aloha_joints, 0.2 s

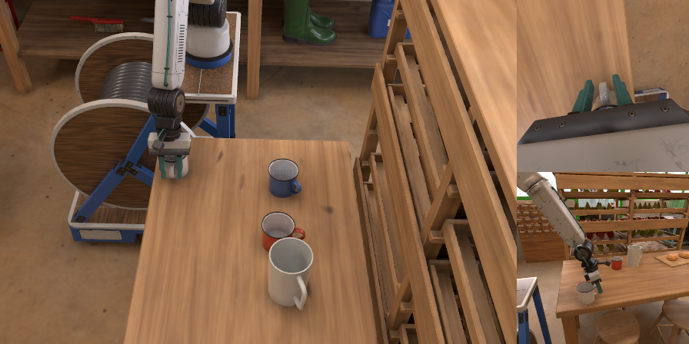R joints 97 29 120 11 15 -20, 173 -594 817, 1 -29 -96, -100 -3 0, 35. Camera 394 -1707 2012, 2 69 -73, 100 1 3
[1.700, 0.507, 2.088, 0.195, 0.264, -0.344, 0.32]

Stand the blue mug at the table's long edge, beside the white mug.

[1.696, 0.444, 2.080, 0.158, 0.334, -0.308, 0.68]
